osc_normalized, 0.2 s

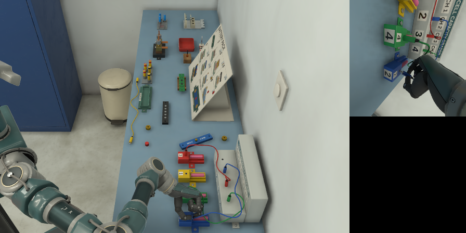R 471 -436 50, -20 -77 -61, 98 -13 -15, 0, tips 17 38 105, 19 57 108, 6 45 63, -10 43 56, -22 42 51. Base. Camera 107 -840 1040, 42 59 -69, 82 -57 1

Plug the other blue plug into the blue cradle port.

[-0.004, 0.014, -0.013, 0.000, 0.000, 0.000, 1.00, 0.000, 0.000, 0.000, 0.000, 0.000, 0.000, 0.000, 0.000, 0.000, 0.000, 0.000, 0.000, 0.000, 0.000, 0.000, 0.000, 0.000, 0.000]
